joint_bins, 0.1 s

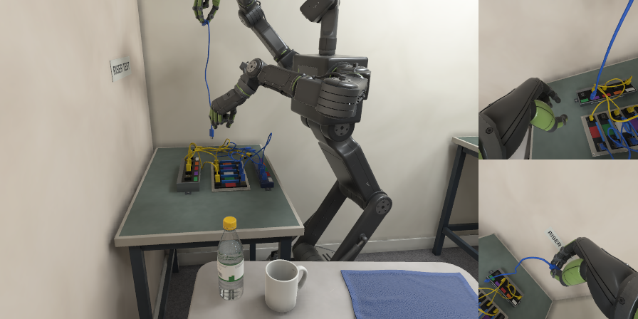R joints 142 22 -90 80 93 -92 48, 475 -76 618, 20 -10 -97, 97 12 19, 4, tips 16 37 124, 24 56 125, 7 56 125, -10 43 56, -22 42 51. L joints 89 52 -80 124 -116 70 -98, 464 110 278, 0 -34 -94, -100 0 0, 16, tips 15 -25 124, 15 -69 125, 6 -43 74, -10 -41 66, -21 -39 59. Torso joints 456. Base. Camera 695 1154 553, -25 -90 -35, -96 27 -1

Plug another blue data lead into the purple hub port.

128 128 128 128 128 128 128 0 128 128 128 128 128 128 128 128 128 128 128 128 128 128 128 128 128 128 128 128 128 128 42 128 128 128 128 128 128 128 128 128 128 128 128 128 128 128 128 128 128 128
